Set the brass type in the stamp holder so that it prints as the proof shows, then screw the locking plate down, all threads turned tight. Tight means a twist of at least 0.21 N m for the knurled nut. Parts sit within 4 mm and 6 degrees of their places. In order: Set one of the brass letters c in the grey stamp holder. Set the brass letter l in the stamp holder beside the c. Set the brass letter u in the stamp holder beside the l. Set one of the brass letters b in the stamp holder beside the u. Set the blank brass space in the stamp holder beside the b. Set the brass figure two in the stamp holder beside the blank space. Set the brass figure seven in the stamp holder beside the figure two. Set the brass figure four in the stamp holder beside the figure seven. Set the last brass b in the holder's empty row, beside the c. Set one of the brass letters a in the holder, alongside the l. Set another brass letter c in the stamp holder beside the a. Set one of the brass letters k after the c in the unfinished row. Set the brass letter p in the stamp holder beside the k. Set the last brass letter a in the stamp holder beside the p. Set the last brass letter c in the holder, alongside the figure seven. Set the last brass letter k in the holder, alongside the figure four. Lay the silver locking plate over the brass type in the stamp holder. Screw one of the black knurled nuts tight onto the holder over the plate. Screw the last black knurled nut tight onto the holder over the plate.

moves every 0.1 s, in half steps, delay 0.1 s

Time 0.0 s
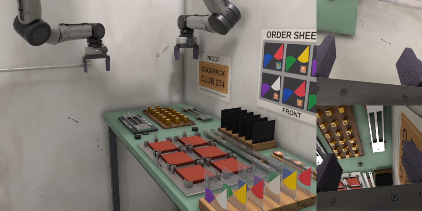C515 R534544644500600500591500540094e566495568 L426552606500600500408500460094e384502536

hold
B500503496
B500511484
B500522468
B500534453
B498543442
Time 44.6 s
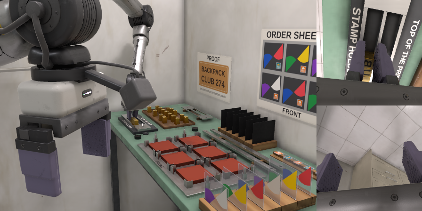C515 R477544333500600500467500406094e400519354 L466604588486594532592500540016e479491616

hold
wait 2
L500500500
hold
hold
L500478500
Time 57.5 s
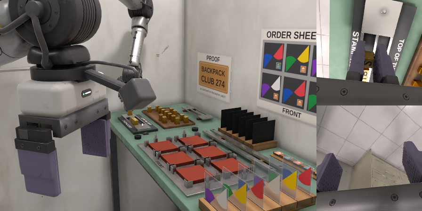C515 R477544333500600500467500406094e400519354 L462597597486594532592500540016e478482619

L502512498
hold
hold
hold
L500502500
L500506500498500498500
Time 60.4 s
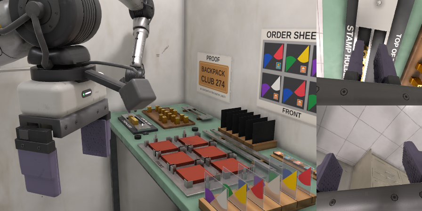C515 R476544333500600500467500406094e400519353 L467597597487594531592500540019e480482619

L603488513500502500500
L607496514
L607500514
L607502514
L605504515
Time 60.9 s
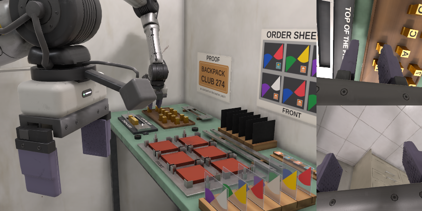C515 R477544333500600500467500406094e400519354 L492594600487594531592500539032e484478619

L605506513500502500500
L603510513
L591514510
L572516509
L538510507
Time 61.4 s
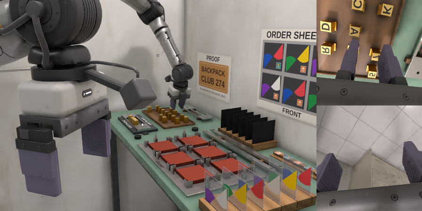C515 R477544333500600500467500406094e400519354 L521597603487594531592500539032e489484614

L514504501
hold
hold
L498518500
L498534502502500500500
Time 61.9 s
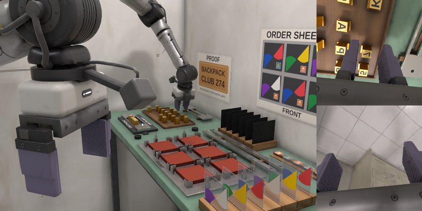C515 R477544333500600500467500406094e400519354 L524598604487594531592500539032e490487613

L498540500
L500532500
hold
L500504500
L502500500
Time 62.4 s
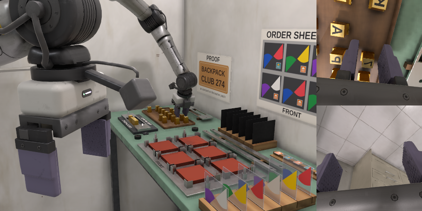C515 R477544333500600500467500406094e400519354 L524606604487594532592500539032e491494609

L502500500500500500468
hold
L500500500
hold
hold
hold
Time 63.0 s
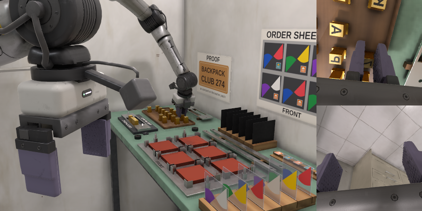C515 R477544333500600500467500406094e400519354 L524606604487594532592500539016e491494609

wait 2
L500476500
L494454500
L470444502
L436452499
L410466496
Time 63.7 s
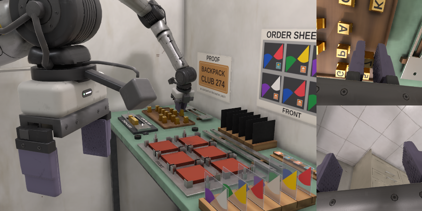C515 R477544333500600500467500406094e400519354 L522598604487594532592499539016e489487613

L398478495
L394486497
L390490498500498500500
L392494496
L392498494
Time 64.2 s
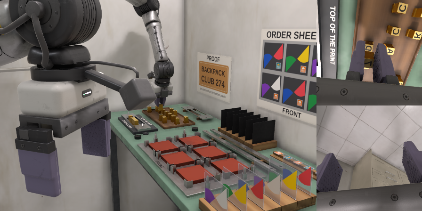C515 R477544333500600500467500406094e400519354 L496592603487594532592499539016e484475619

L392502496
L392504496500498502500
L400510497
L414516496
L448526496
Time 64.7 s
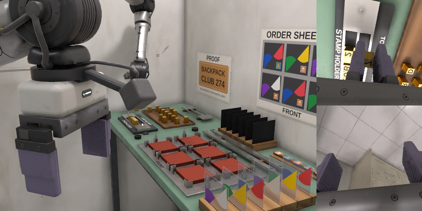C515 R477544333500600500467500406094e400519354 L467593602487594532592500540016e480475621

L484534495
L502532494
L504522494e505522492
L502512496
hold
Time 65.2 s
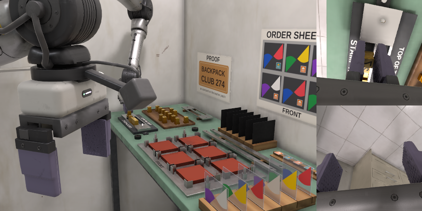C515 R477544333500600500467500406094e400519353 L461600601486594532592500540016e478483619

hold
hold
L500502502
L500506502
L500510500
L500512498
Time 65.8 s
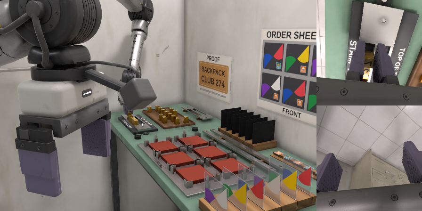C515 R477544333500600500467500406094e400519353 L461601601486594532592500540016e479484619

L502512496
L502510496
L502506496
hold
L500502498
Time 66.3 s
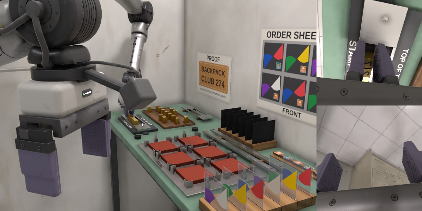C515 R477544333500600500467500406094e400519353 L461604600486594532592500540016e478486618

hold
hold
L500502498498500500510
L500502498498500500503
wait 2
L500500500
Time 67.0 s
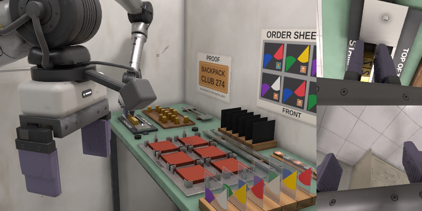C515 R477544333500600500467500406094e400519353 L461604600487594531592500540024e478487618

hold
hold
hold
L500478500
L502456504500500500513
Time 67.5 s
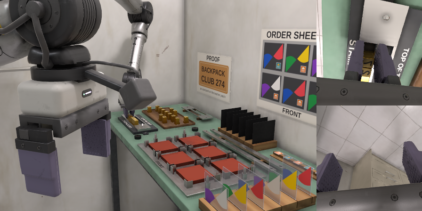C515 R477544333500600500467500406094e400519353 L461604599487594531592500540019e478487618

L516452531
L528464558
L541478577
L544490587
L548498592500502500500
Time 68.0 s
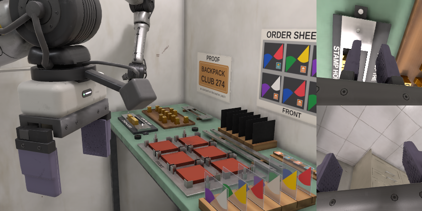C515 R477544333500600500467500406094e400519353 L468594612487594531592500540031e480474621

L548502592
L548504594
L546508589
L539514577
L532518560502502500500
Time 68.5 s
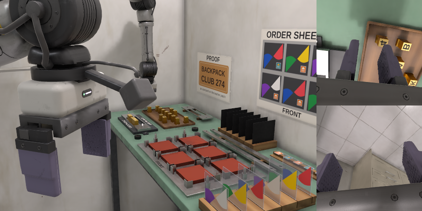C515 R477544333500600500467500406094e400519353 L480596636487594531592500539032e481470621

L518514533
hold
hold
hold
L498516500
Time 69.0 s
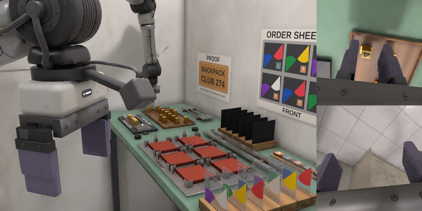C515 R477544333500600500467500406094e400519353 L483598642487594532592500538032e481474621

L498534500
L498540498
L500532498
L500516500
hold
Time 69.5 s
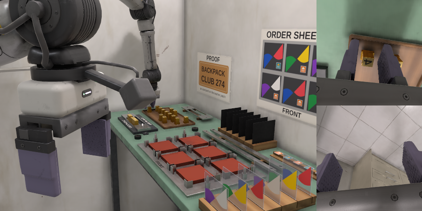C515 R477544333500600500467500406094e400519353 L483606642487594532592500538032e480481619

hold
L500500500498500500468
hold
L500500500500500500500
L502500500
hold
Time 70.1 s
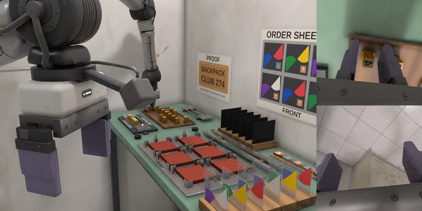C515 R477544333500600500467500406094e400519353 L483606642487594531592500538031e480481619

hold
hold
hold
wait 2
L500478500
L496454498
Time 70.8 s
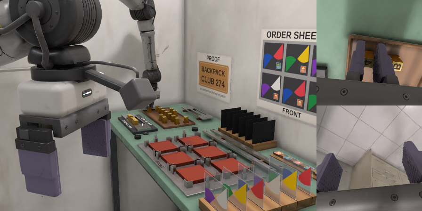C515 R477544333500600500467500406094e400519353 L483605642487594531592500538016e480481619

L487442483
L473448460
L458464437
L453476427500498500500
L449486422
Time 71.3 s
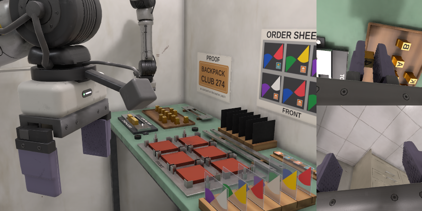C515 R477544333500600500467500406094e400519353 L478594634487594532592500538016e480469622

L449492422
L445498422
L447502422
L453510427500498500500
L460518437
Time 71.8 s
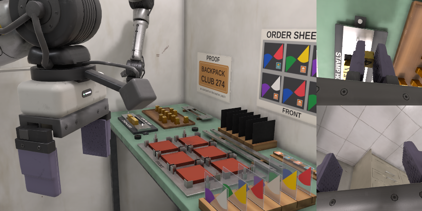C515 R477544333500600500467500406094e400519353 L463592612487594532592500539016e480470622

L477528460
L493534483
L502532494
L504524496
L502512498
